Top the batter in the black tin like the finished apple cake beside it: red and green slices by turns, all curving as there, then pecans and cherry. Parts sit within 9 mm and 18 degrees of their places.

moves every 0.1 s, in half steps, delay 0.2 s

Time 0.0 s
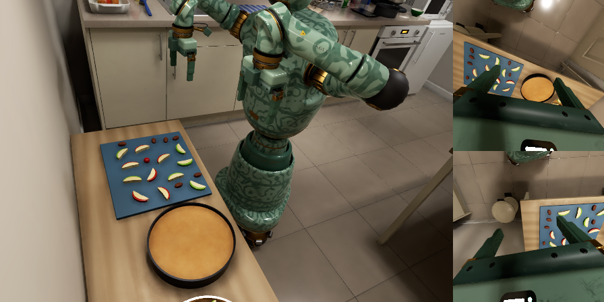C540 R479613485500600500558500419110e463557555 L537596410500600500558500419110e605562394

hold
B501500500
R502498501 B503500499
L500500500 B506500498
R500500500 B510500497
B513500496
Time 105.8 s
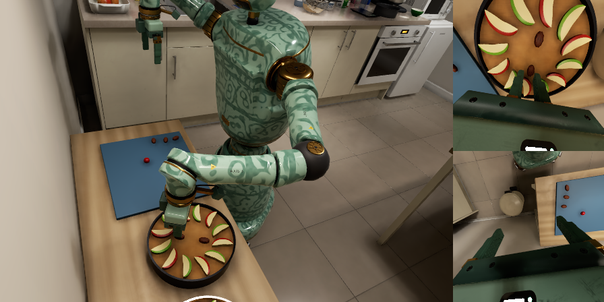C540 R452606494500600500551500414110e439555565 L496655354500600500489500401020e567599369

L470488587502532501500
L465492596500532500500
L464496600500532500500
L464496600502532501500
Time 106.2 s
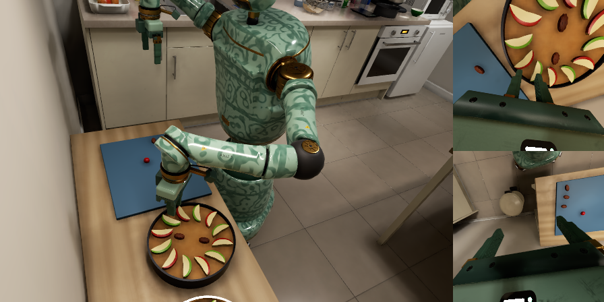C540 R452606494500600500551500414110e439555565 L490653370500600500469500405026e564599369

L464498600502530499500
L462500599501530498500
L462500599500530500500
L464498600502532501500
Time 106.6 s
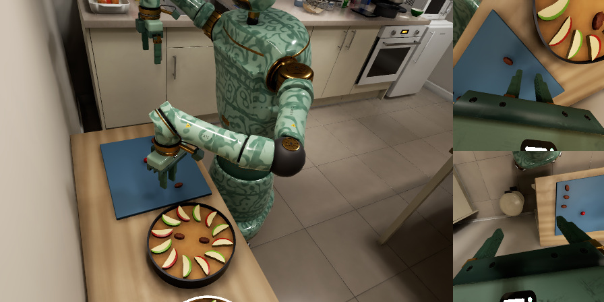C540 R452606494500600500551500414110e439555565 L482652392500600500447500415026e554600370

L464498598502532501500
L464498598500530500500
L464498598500530500500
L464500600502532501500
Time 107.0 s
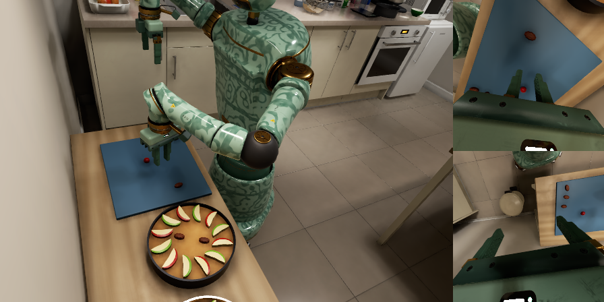C540 R452606494500600500551500414110e439555565 L474652413500600500429500430026e539601375

L464504598502532501500
L463508598501530502500
L466516592499530502500
L471524581500530500500e449530556
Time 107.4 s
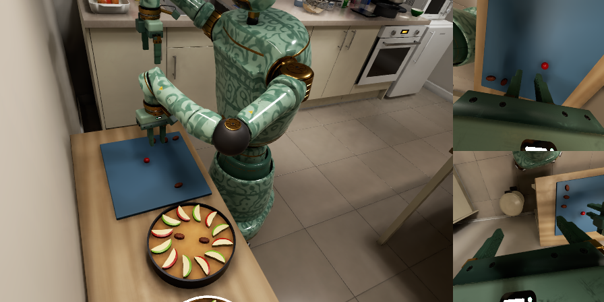C540 R452606494500600500551500414110e439555565 L467653435501600500414501448026e522601385

L480530557502524501500
L488532536502516501500
L495524517499508502500
L499512504
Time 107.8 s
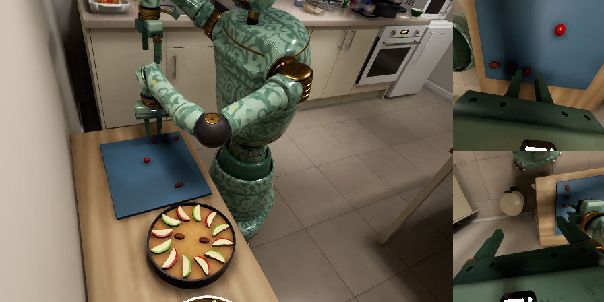C540 R451606494500600500551500414110e439555565 L461659450501600500406501466026e511607397

L500504500
hold
hold
hold
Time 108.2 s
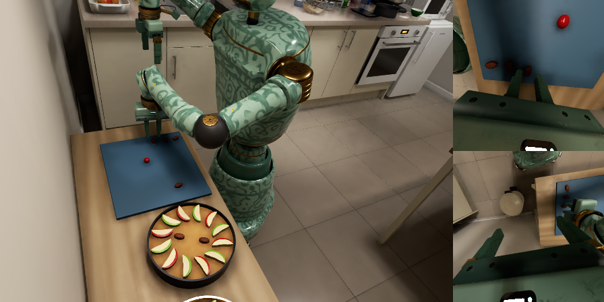C540 R452606494500600500551500414110e439555565 L460661451500600500405500468026e510609399

L502512501500502500500
L502524501500504500497
L502526501
L502522501500502500497
L502514501
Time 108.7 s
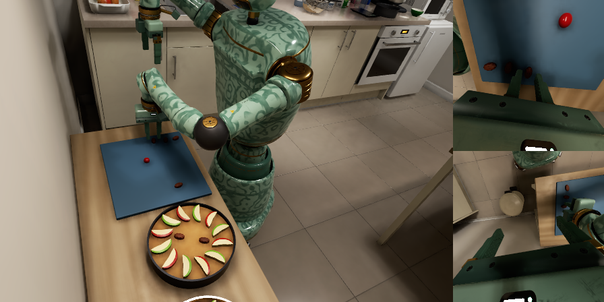C540 R452606494500600500551500414110e439555565 L460664452500600500405500470023e511612399

L500506500500500500497
hold
L501500502500500500497
hold
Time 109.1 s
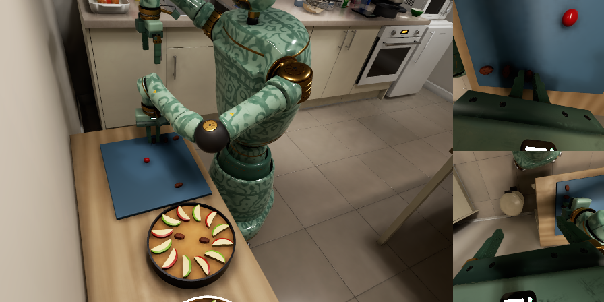C540 R452606494500600500551500414110e439555565 L461667452500600500405500470017e511614399

hold
L500476500
L501454498
L506448487
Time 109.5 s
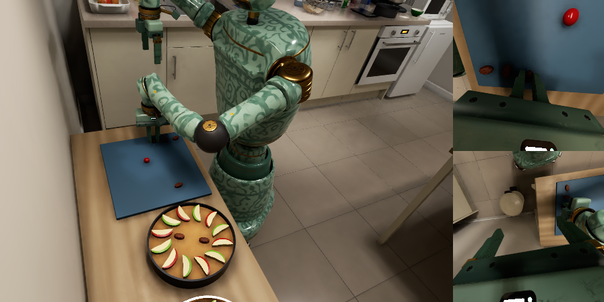C540 R452606494500600500551500414110e439555565 L461667452500600500405500470016e511614400

L513458475502498501500
L521464454502496501500
L531468434500496500500
L537474419e557488445
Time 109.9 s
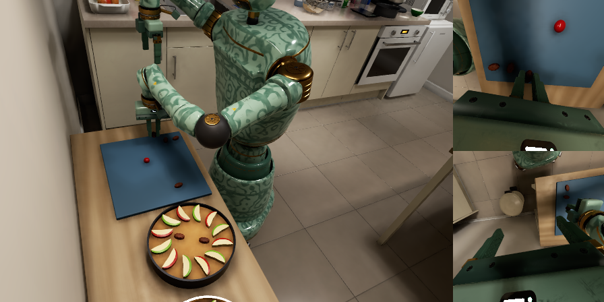C540 R452606494500600500551500414110e439555565 L462658449500600500405500470015e512607396

L542480410500496500500e567494444
L544490408e573498448
L545494407498496499500e575498454
L543498406498496499500
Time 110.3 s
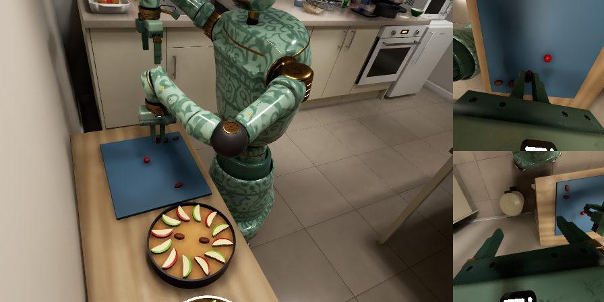C540 R452606494500600500551500414110e439555565 L469652432499600501405500467015e524604384

L542498408500496500500
L542500408501496498500
L543500406499496498500
L542500408498496499500
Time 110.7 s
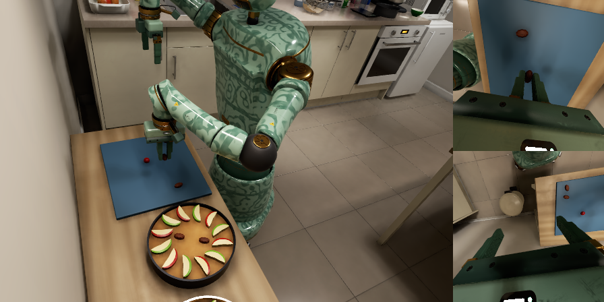C540 R452606494500600499551500414110e439555565 L478652412499600501406499465015e541604375

L544498410500496500500
L545498407500496500500
L542500408498496499500
L542502408498496499500
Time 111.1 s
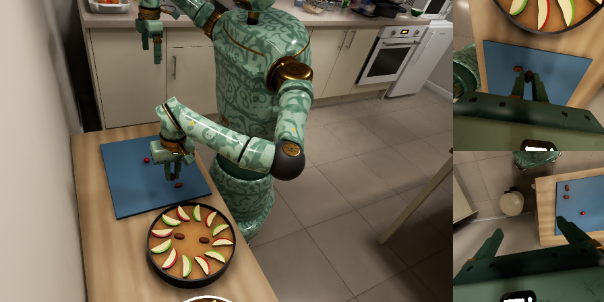C540 R452606494500600500551500414110e439555565 L487652392499600501408500462015e557603370

L541504412500496500500
L540508416500496500500
L535512425498496499500
L526516445
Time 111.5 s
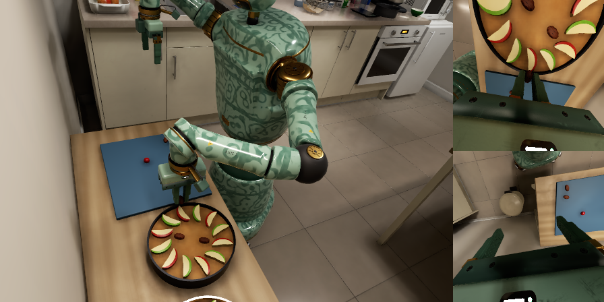C540 R452606494500600500551500414110e439555565 L495652372499600501409500459015e569602369

L515516467500498500500
L506514485500498500500
L501508496
hold
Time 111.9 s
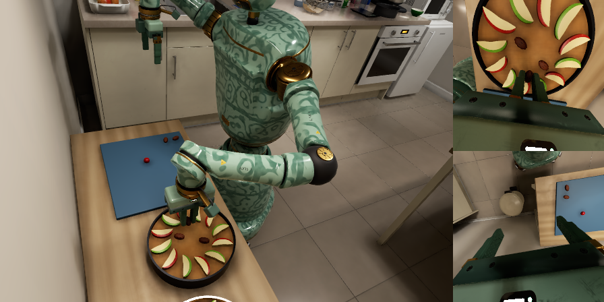C540 R452606494500600500551500414110e439555565 L501656359500600501410500457015e573603369

hold
hold
L502508501
L502516501
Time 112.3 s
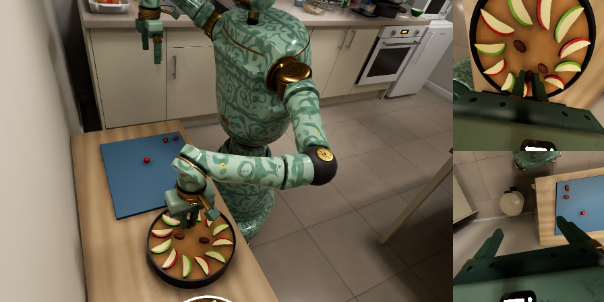C540 R452606494500600500551500414110e439555565 L501657358500600500410500457015e573603369

L502518501
L500514500
L500508500
L499504502498500499505
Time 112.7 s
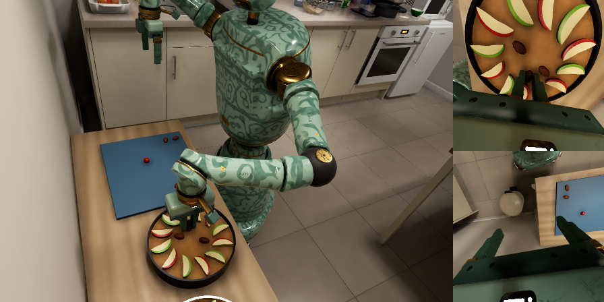C540 R452606494500600500551500414110e439555565 L501660358500600500410500457015e574604370

hold
hold
L502500501
hold
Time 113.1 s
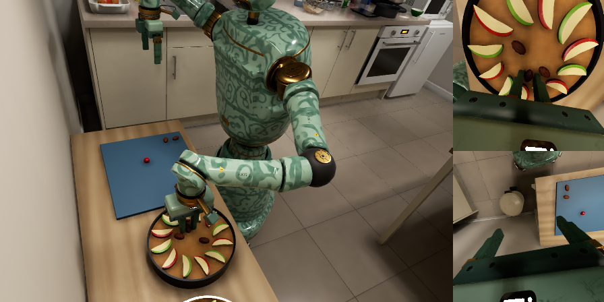C540 R452606494500600500551500414110e439555565 L501661358500600500410500457020e573605370

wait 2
L500478500
L499460502500502500500
L498464514500506500500
L494478529500512500506
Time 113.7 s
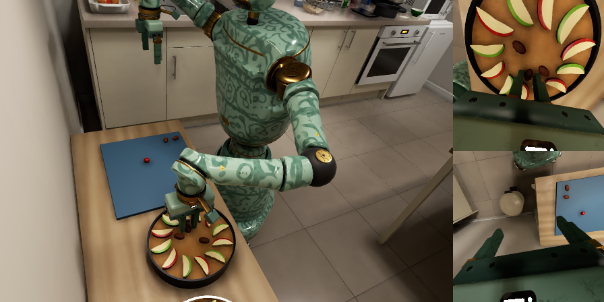C540 R452606494500600500551500414110e439555565 L501659358500600500410500457020e573604370

L488484551502522501500
L484486572502528501500
L482488588500530500500
L477492597501532498500
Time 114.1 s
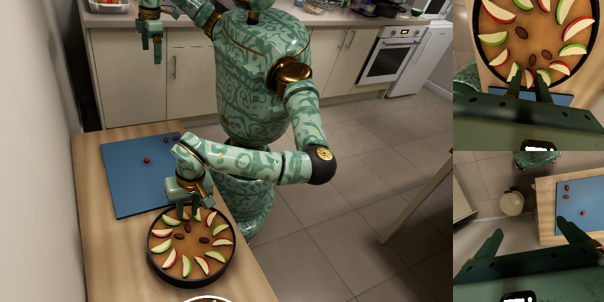C540 R452606494500600500551500414110e439555565 L499654366500600500405500468026e573603369

L477496599501532498500
L478498602502530501500
L478498602502530501500
L478498602500532500500
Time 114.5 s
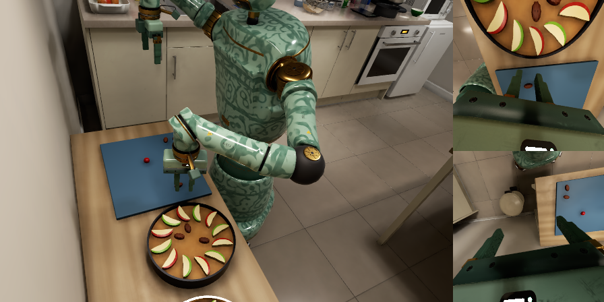C540 R451606494500600500551500414110e439555565 L495652387500600499400500491026e566604369

L477498599500532500500
L476500601502530499500
L478500600502530499500
L478498600500532500500
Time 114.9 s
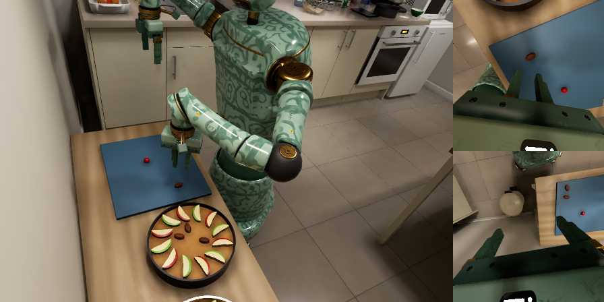C540 R452606494500600500551500414110e439555565 L490652410500600499401500515026e554605371

L478498602500532500500e419514536
L477500599502530501500e420514542
L476504601502530501500e420512548
L477508599502530501500e423514553
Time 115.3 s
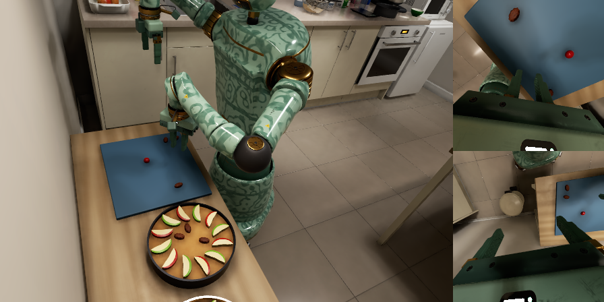C540 R452606494500600500551500414110e439555565 L485652431501600500407501538026e536607378

L481516592502530501500e434522557
L484524581499530502500e447530556
L488530559499524502500
L492532537502518501500
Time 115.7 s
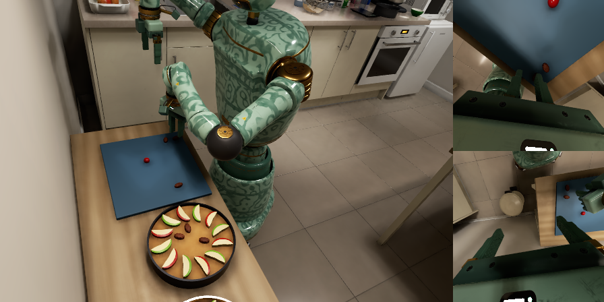C540 R451606494500600500551500414110e439555565 L481655452501600500418501558026e520610389

L497524518
L500512506
hold
hold
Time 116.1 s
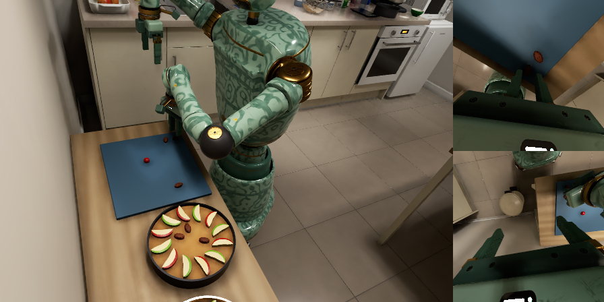C540 R451606494500600500551500414110e439555565 L479661459501600500425500566026e515616397

hold
L502514499
L504526499500502500497
L504528499
L502522501498500501497
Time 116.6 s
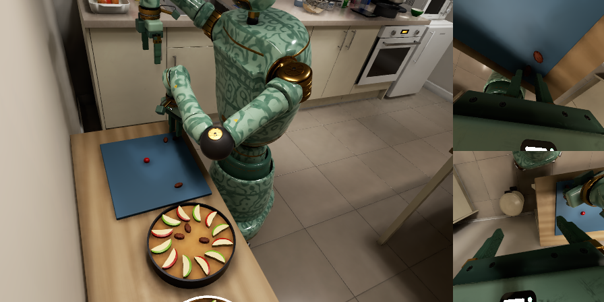C540 R452606494500600500551500414110e439555565 L479662459500600500425500566026e516618397

L502514501
L500506500500500500497
hold
L500500500500500500497
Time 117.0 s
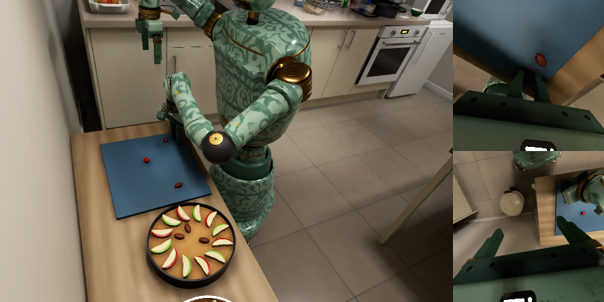C540 R452606494500600500551500414110e439555565 L480667459500600499425500566020e517622397

hold
hold
L502476501
L502454499
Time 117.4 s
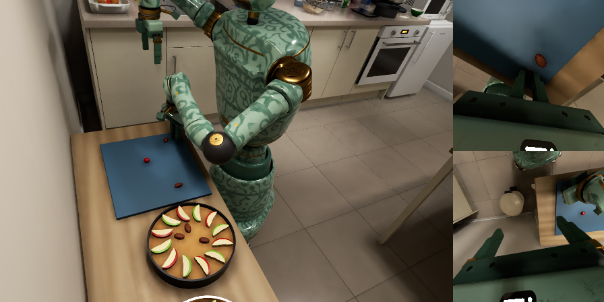C540 R452606494500600500551500414110e439555565 L480667459500600500425500567016e517622397

L505450489
L509458474500498500500
L516462449e532478459
L522466427500498500500
